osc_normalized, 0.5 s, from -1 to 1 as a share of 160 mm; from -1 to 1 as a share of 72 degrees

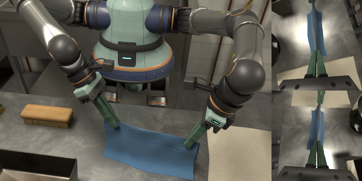R 535 35 104, 14 51 -85, 98 -17 6, 2. L 571 233 104, -2 -34 -94, -98 19 -5, 2. Camera 986 155 608, -76 -11 -65, -14 99 0

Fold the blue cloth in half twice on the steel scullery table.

[0.252, -0.104, 0.288, -0.007, -0.070, 0.134, 1.00, 0.043, -0.089, 0.286, -0.012, -0.069, 0.130, 1.00]
